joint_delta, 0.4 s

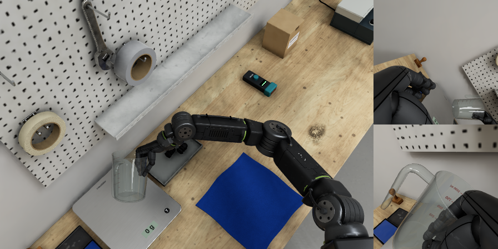R joints 35 67 -16 84 90 -56 45, 591 -421 206, 28 74 -61, 89 -44 -12, 0, tips 13 30 104, 18 40 105, 3 40 103, -11 40 102, -23 47 91. L joints 29 36 -5 117 92 -62 77, 494 117 305, -14 -99 3, -95 15 29, 81, tips 13 10 103, 18 -89 104, 3 -89 105, -11 -90 102, -24 -88 86. Torso joints 771. Camera 452 51 1232, -1 -53 -85, -100 6 -3

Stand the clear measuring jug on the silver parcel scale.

R629466397543309421498500t497527486i497478486m501499499r501496498l500500500 L500500501500501500500500
